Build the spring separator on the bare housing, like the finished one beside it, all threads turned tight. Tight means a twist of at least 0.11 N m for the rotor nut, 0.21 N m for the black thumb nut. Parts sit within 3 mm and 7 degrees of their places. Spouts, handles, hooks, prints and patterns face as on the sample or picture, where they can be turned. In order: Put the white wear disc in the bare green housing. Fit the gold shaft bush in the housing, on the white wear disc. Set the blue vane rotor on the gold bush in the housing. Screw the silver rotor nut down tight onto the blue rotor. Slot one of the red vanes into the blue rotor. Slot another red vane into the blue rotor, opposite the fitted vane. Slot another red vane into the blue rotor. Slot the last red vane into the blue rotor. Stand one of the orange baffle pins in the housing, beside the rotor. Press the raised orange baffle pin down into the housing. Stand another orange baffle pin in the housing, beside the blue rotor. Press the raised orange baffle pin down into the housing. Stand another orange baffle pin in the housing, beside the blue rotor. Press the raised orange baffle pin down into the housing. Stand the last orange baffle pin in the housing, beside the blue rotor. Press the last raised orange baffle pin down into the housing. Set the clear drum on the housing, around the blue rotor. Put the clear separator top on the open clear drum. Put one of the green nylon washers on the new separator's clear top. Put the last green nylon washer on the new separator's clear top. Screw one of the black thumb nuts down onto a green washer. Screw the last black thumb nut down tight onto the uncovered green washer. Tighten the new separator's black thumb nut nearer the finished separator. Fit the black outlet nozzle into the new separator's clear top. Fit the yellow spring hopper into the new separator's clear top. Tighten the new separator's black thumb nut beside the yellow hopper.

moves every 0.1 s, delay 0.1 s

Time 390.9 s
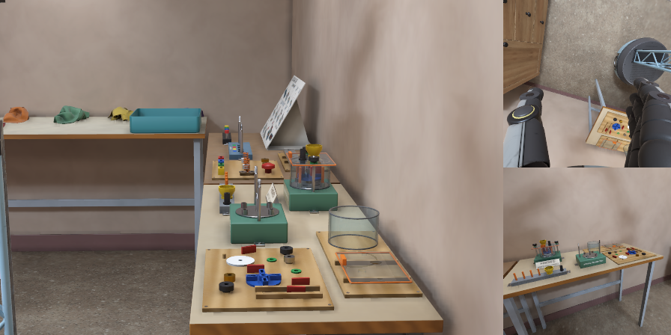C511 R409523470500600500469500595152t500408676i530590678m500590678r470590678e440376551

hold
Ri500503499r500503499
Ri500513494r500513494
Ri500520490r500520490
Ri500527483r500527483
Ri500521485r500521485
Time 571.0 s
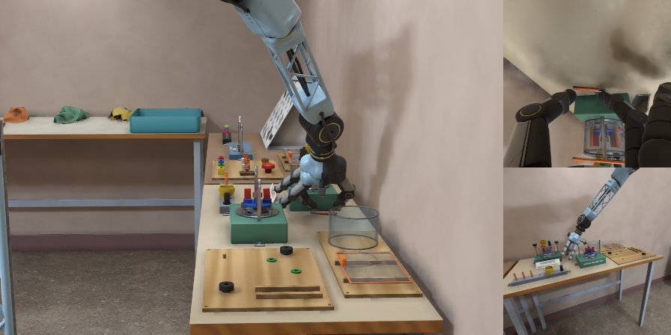C511 R549612694511583555402500521038t500468676i530622659m500530679r470625657e492470594

R500505504497501498500t500503499i500502498m500494498
R500508506496502497500t500510497i500499501m500484495r500497503
R501507507t500501500i500501499m500498500r500500499
R500506504t500506499i500497502m500492498r500498502
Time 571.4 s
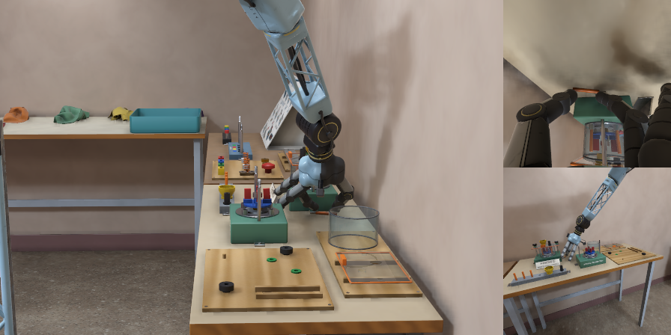C511 R550614696514584552403503522023t500474674i530624658m500520676r470623658e497466601

R500502501499500499500t500497501i500501499m500507502r500502498
R500501501t500496502i500505496
Ri500503497m500507502
Rt500498501i500503497r500503497
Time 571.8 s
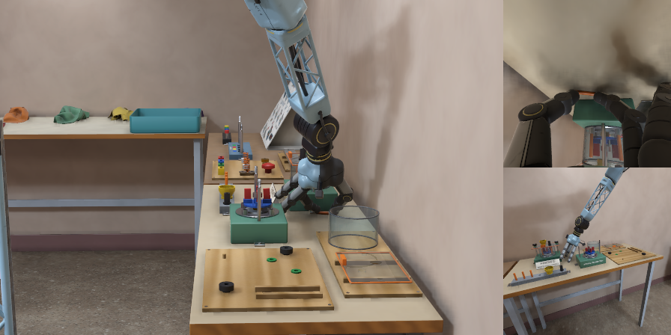C511 R550615696515585551403504522028t500472676i530623658m500523677r470622659e498465603

Rm500505502
Ri500501499
hold
Rm500504502
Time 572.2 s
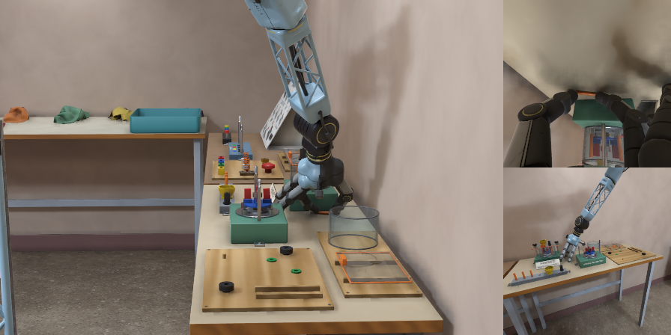C511 R550615696515585551403504522031t500471676i530624657m500525677r470622659e498465602

hold
Rm500504502
Rm500504501
Rm500500499
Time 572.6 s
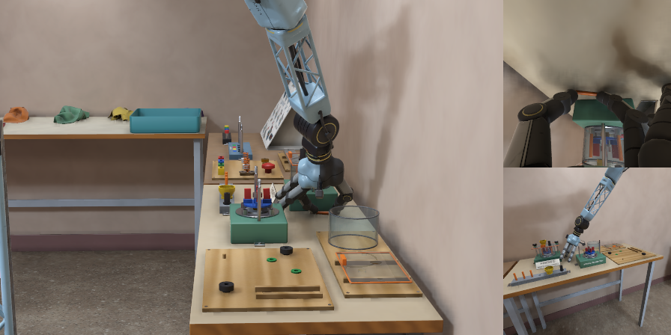C511 R550615696515585551403504522034t500471676i530624657m500528679r470622659e498465603

Rt500504500m500495499r500503498
R500499500t500506500m500494500
hold
Rt500503499m500496499
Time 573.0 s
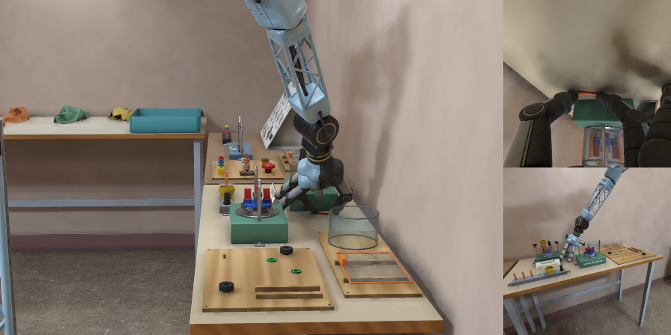C511 R550615696515585551403504522031t500473677i530624657m500527679r470624658e498465603

Rt500505498i500494505m500491497r500495505
Ri500493506m500491496r500493506
Ri500492506r500493506
Ri500492506r500492506
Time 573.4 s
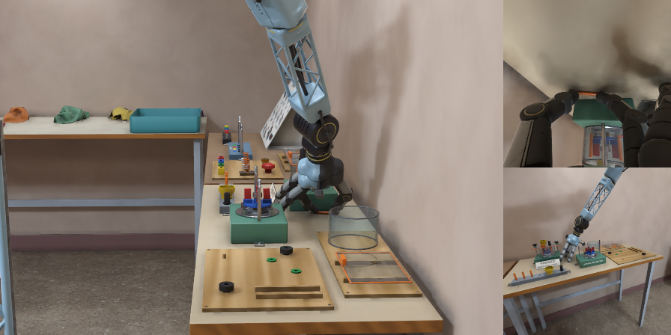C511 R550615697515585551403504522031t500473677i530619661m500527679r470619662e498465603

Ri500492506r500492506
Ri500492505r500492506
Ri500492505r500492505
Ri500492505r500495503
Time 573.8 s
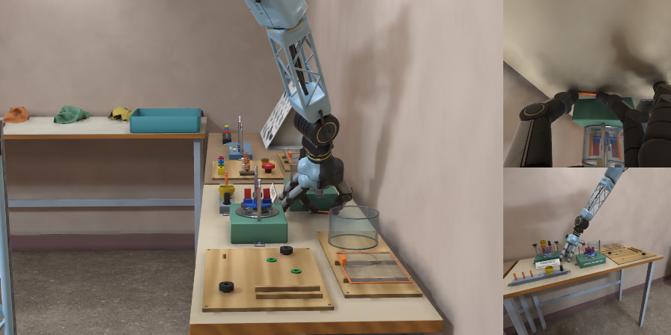C511 R549615696514585551403503522031t500472677i530614665m500527678r470611668e498465602

hold
R502500499i500493505r500495503
R502496497
R501493494i500492505r500495503
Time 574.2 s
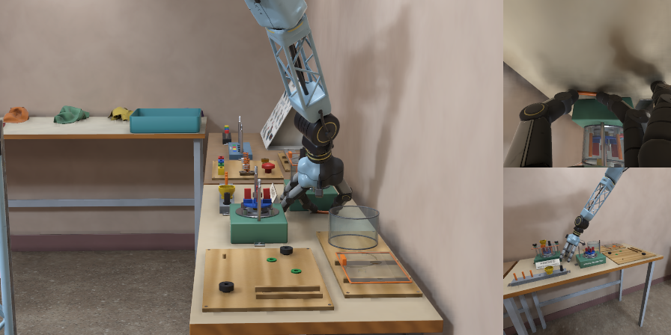C511 R549614696514585551403503522031t500472677i530611667m500527678r470608670e498465602

R501490493i500492505r500495503
R500489492i500492504
R499487490
R499485489
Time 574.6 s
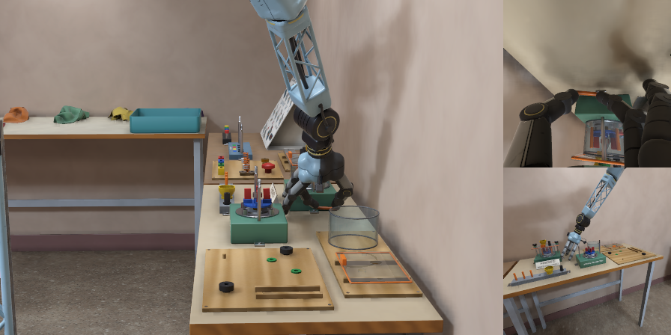C511 R549610692515585551403504522031t500472677i530601673m500527678r470603672e498460599

R499485489
R499488492
R499494496
hold
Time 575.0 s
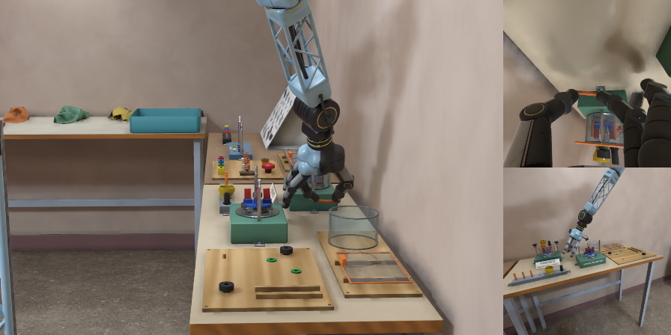C511 R549605689515585551403504522031t500472677i530600673m500527678r470603673e497455595

hold
hold
R500489500
R499477499500500501500
R499463496498500501500e506458501
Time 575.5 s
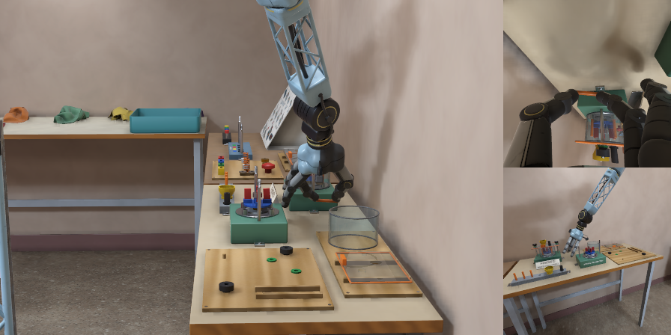C511 R549602689515585551403504522031t500472677i530600673m500527678r470603673e497451595

R496455492496500501500e507443505
R491451483494500502500
R485455472494500502500
R480465461494500502500
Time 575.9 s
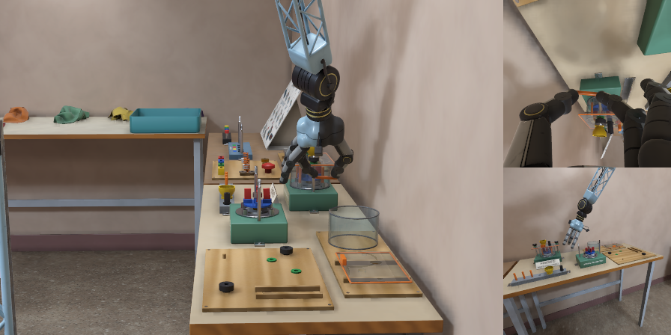C511 R546584684514588546403504523031t500472677i530600673m500527678r470603673e499425597

R476476453494499502500
R474487450493499503500
R473494448493500503500
R474498448494500503500
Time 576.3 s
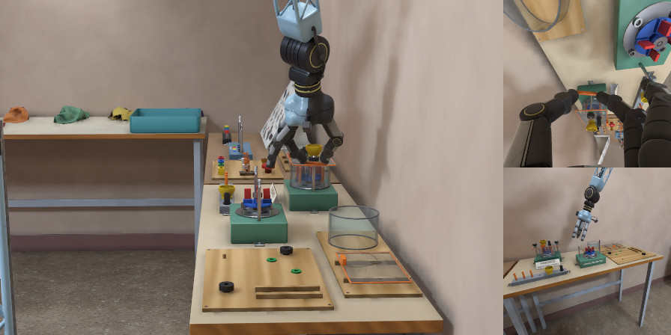C511 R537575665512592538402504522031t500472677i530600673m500527678r470603673e495409592

R473500448494500502500
R473500447493500502500
R474499449493500502500
R474500449493500503500
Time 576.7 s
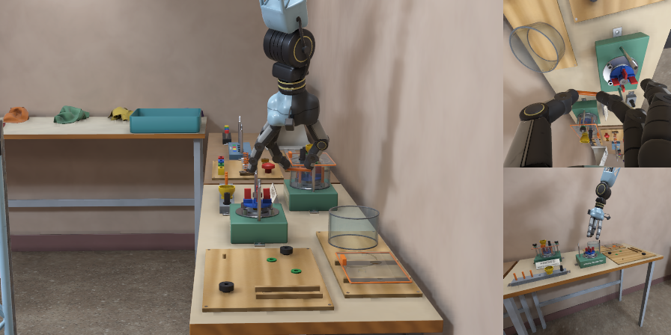C511 R525575643509595529402503522031t500472677i530600673m500527678r470603673e490401587

R473500448494500503500
R474500447494500502500
R473501449493500502500
R474504450493500502500
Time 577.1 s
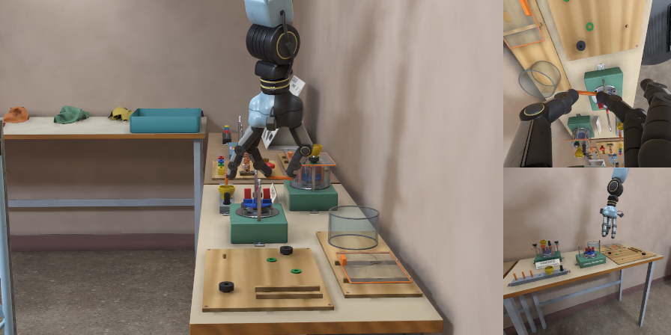C511 R514575621507598521402502522031t500472677i530600673m500527678r470603673e486395583

R475510451493500502500
R476521452493500502500
R479531458493501503500e517521519
R484541468493501503500
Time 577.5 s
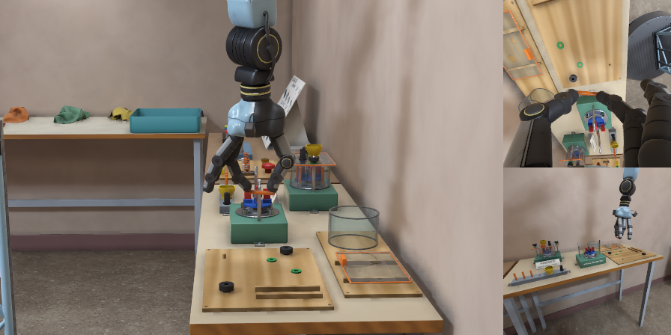C511 R503581600504599512402501521031t500472677i530600673m500527678r470603673e488399586

R489548475493500502500
R494551484493500501500
R497549492494500501500
R499539497495500501500
